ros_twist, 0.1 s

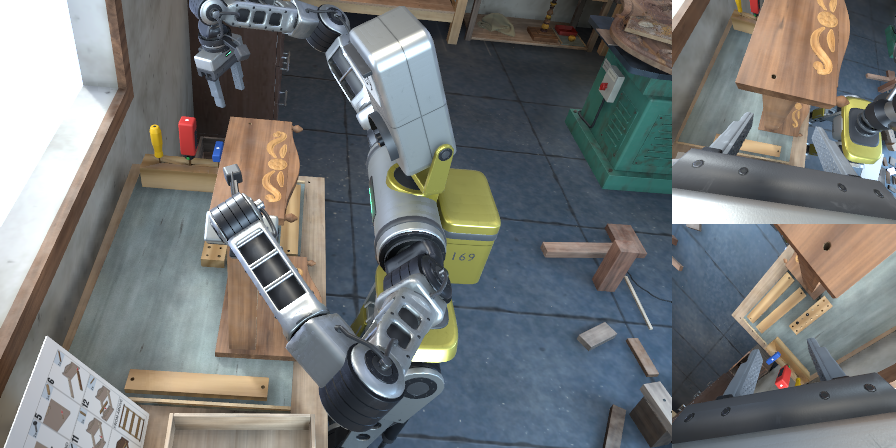R 418 -330 453, -19 -9 -98, 49 85 -17, 63. L 341 122 434, -2 -64 -77, -100 2 1, 82. Base. Camera 282 883 1166, -9 -74 -67, -99 2 11

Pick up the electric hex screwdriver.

right_twist: {linear: {x: 0.117, y: -0.165, z: -0.166}, angular: {x: 0.05, y: 0.36, z: 1.67}}
right_gripper: {position: 0.063}
left_twist: {linear: {x: 0.009, y: -0.037, z: -0.164}, angular: {x: -1.19, y: 0.02, z: -0.01}}
left_gripper: {position: 0.082}
cmd_vel: {linear: {x: 0.000, y: 0.000}, angular: {z: 0.00}}
